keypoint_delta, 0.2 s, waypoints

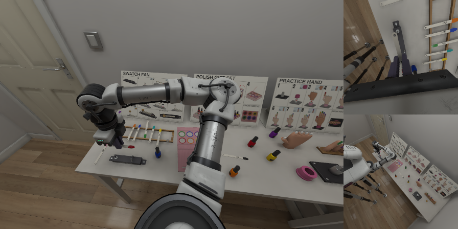R -214 404 266, 0 100 0, 11 0 99, 9. Base. Camera 545, 0 67 74, 100 0 0

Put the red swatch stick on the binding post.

R500523500501500509499500491 B500500500
